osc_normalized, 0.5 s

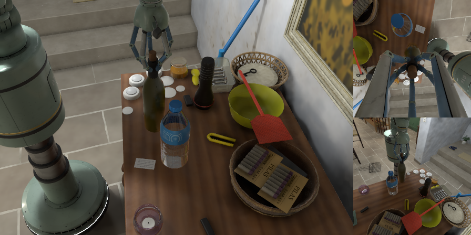R 462 -239 328, -1 0 -100, -50 86 0, 22, tips 0 -18 191, 17 -6 191, 10 14 191, -10 13 191, -16 -5 191. Camera 284 -971 902, 23 64 -73, 95 -31 2

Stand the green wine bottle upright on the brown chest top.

[0.307, 0.134, -0.149, 0.000, 0.000, 0.000, 0.54, 0.000, 0.000, 0.000, 0.000, 0.000, 0.000, 0.000, 0.000, 0.000, 0.000, 0.000, 0.000, 0.000, 0.000, 0.000]
